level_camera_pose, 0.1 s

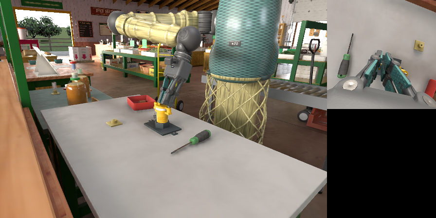R 14 206 709, -33 91 -25, -60 0 80, 8. Camera 331, 0 32 95, 100 -2 0
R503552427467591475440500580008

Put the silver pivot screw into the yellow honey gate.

R503552428467591475440500580008
